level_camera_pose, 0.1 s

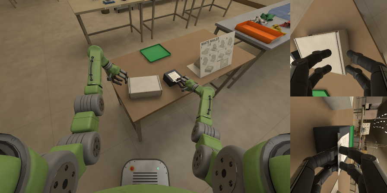R 279 666 622, -46 37 81, -18 -93 32, 0, tips 19 -3 145, 18 7 145, -18 7 146, -18 -3 145. L -156 592 544, 45 89 3, -89 45 8, 30, tips 18 23 147, 18 -22 146, -18 -22 146, -18 23 147. Base. Head 0 55. Camera 745, 0 82 57, 100 0 0
R570666406454537581482407532000t500500500i500500500m500500500r500500500 L461648386545589503411545508030t500500500i500500500m500500500r500500500 B500500500 E500500

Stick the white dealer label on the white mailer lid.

R570665404454537581482407533000t500528479i500460469m500458467r500538469 Lt500499500i500499500m500499500
